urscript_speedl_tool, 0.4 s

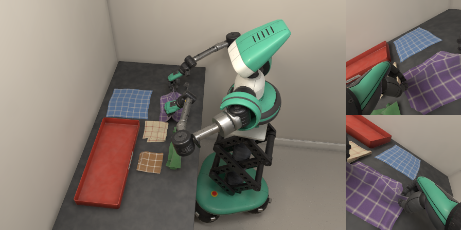R 2 1318 1431, 1 98 -18, -100 1 3, 0, tips 16 38 123, 18 53 124, 6 45 62, -10 43 56, -22 42 51. L -12 1309 1223, 3 98 21, 100 -2 -6, 0, tips 15 -41 123, 16 -55 124, 7 -46 62, -10 -43 56, -22 -42 51. Base. Camera 2229, 0 74 68, 100 0 0

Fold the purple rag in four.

speedl(in_tool([-0.011, 0.035, -0.138, -0.02, 0.00, 0.11]), a=5) # right
rq_move(255) # right
set_thumb([0.000, 0.000, 0.000]) # right
set_index([0.000, 0.000, 0.000]) # right
set_middle([0.000, 0.000, 0.000]) # right
set_ring([0.000, 0.000, 0.000]) # right
set_little([0.000, 0.000, 0.000]) # right
speedl(in_tool([0.054, -0.049, -0.115, -0.02, -0.04, 0.07]), a=5) # left
rq_move(255) # left
set_thumb([0.000, 0.000, 0.000]) # left
set_index([0.000, 0.000, 0.000]) # left
set_middle([0.000, 0.000, 0.000]) # left
set_ring([0.000, 0.000, 0.000]) # left
set_little([0.000, 0.000, 0.000]) # left
set_base([0.000, 0.000, 0.000])
